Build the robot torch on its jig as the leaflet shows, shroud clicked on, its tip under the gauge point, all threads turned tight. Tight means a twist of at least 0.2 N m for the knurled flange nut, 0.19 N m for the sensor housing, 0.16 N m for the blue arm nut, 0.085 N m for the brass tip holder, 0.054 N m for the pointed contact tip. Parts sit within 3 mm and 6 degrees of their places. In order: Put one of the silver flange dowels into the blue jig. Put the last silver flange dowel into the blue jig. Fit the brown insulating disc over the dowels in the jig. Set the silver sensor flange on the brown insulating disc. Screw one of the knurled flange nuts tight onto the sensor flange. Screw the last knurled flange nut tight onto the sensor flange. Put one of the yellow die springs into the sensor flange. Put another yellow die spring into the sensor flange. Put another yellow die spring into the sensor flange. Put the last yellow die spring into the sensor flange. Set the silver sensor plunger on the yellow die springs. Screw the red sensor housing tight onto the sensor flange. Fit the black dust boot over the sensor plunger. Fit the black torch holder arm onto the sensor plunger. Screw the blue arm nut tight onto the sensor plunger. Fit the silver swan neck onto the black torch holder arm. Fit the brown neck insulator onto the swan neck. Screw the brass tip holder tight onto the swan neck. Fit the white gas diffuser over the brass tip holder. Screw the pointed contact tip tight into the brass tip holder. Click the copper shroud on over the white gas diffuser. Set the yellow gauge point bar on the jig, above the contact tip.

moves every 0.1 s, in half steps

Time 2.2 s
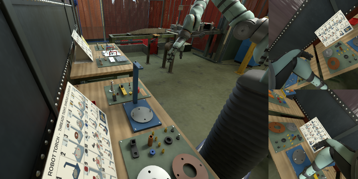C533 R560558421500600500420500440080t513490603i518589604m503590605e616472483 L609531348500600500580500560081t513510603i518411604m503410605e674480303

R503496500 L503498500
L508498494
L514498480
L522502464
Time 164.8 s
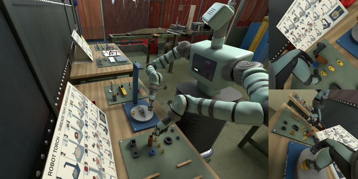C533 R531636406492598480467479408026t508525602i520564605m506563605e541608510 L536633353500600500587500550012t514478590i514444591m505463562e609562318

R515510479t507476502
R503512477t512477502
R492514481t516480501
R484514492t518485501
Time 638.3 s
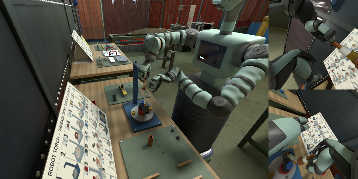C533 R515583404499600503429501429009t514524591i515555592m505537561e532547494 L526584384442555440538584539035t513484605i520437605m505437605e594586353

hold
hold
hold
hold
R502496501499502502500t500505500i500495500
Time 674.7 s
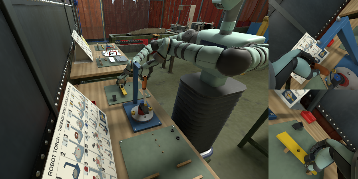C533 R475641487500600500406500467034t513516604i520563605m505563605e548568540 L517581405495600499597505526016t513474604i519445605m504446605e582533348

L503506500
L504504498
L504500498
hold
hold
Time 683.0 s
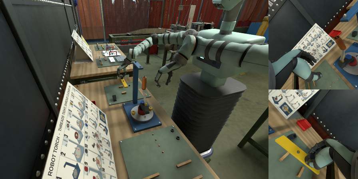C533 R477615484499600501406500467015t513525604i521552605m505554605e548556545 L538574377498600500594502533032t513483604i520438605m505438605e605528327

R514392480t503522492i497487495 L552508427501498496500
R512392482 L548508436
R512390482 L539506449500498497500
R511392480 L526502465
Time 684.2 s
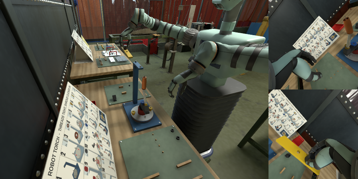C533 R487551465500600500406500466016t513524604i520552605m505554605e544526538 L548576362500600500594500534032t513483604i520438605m505438605e625528318

R553472414
R554488409
R555500408
R555506411
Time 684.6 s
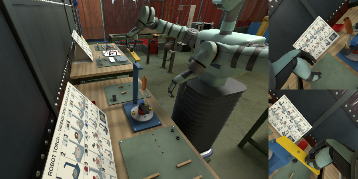C533 R499550445500600501406500466016t513524604i520552605m505554605e539522526 L548576362500600500594500534032t513483604i520438605m505438605e625528318

R553508417
R546512424
R536516444
R521522471
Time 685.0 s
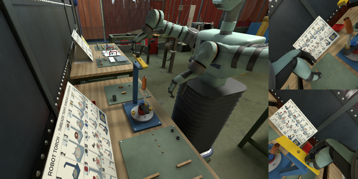C533 R507554430500600501406500466016t513524604i520552605m505554605e535520513 L548576362500600500594500534032t513483604i520438605m505438605e625528318

R512518489
hold
hold
hold
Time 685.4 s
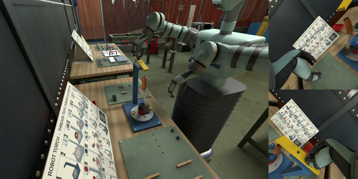C533 R508556429500600501406500466016t513524604i520552605m505554605e535521511 L548576362500600500594500534032t513483604i520438605m505438605e625528318

hold
hold
R502498501
hold
L501496506
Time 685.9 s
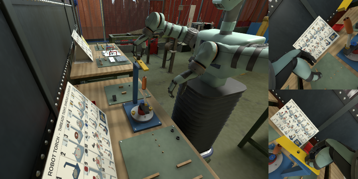C533 R508556429500600501406500466016t513524604i520552605m505554605e535521511 L548576362500600500594500534032t513483604i520438605m505438605e625528318

hold
hold
L502498501
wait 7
R502496504
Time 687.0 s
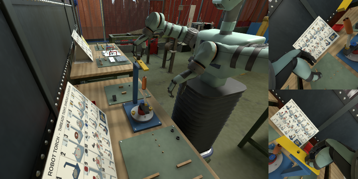C533 R508556429500600501406500466016t513524604i520552605m505554605e535521511 L548576362500600500594500534032t513483604i520438605m505438605e624528318

hold
hold
hold
R503496503496500499500
R502496504494500498500
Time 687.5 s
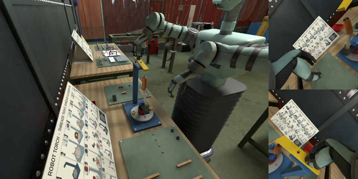C533 R508556429500600499406500466016t513524604i520552605m505554605e535522512 L548576362500600500594500534032t513483604i520438605m505438605e624528318

R500498503494500498500
R500498503491502498500
R502498504491502498500
R502498504491500498500
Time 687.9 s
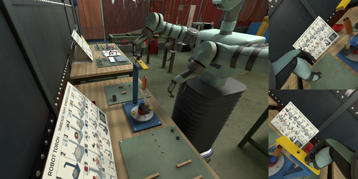C533 R508556429502600494406500467016t513524604i520552605m505554605e535523514 L548576362500600500594500534032t513483604i520438605m505438605e624528318

R500498503491500498500
R500498503491502498500
R502502504493502499500
R502504504493500499500
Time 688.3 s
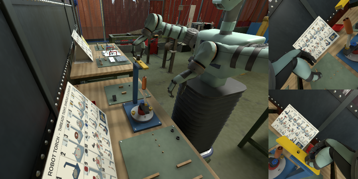C533 R508557429503599488405499468016t513524604i520552605m505554605e535525517 L548576362500600500594500534032t513483604i520438605m505438605e624528318

R502502501496500499500
hold
hold
hold
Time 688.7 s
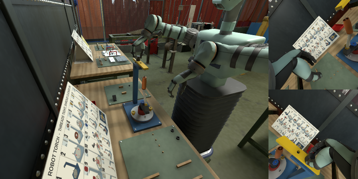C533 R507558429503599486405499468016t513524604i520552605m505554605e535526517 L548576362500600500594500534032t513483604i520438605m505438605e624528318

hold
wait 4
R503498503
R503502503497500500500
R503504503
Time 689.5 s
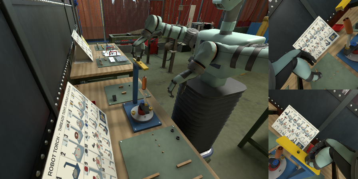C533 R508559430503599486405498468016t513524604i520552605m505554605e535527518 L548576362500600500594500534032t513483604i520438605m505438605e624528318

R502504501
R502504501
R503506503
R503506503
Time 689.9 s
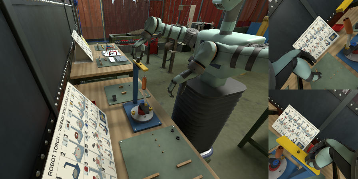C533 R508561430503599485405498468016t513524604i520552605m505554605e535528518 L548576362500600500594500534032t513483604i520438605m505438605e624528318

R502504501
R502504501
R503502503
Rt502522492i498486495
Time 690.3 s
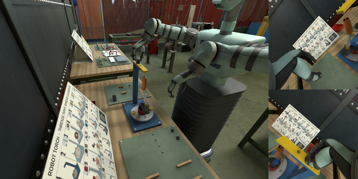C533 R507562430503599485405498468016t513524604i520552605m505554605e535529518 L548576362500600500594500534032t513483604i520438605m505438605e624528318

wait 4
Rt501511497i499493498m500495498
Rt501500500i499500500m500499500
Rt500499500i500501500m500501500
Rt500499500i500502500m500502500
R503496500t500499500i500502500m500502500
R503492500t500498500i500502500m500503500
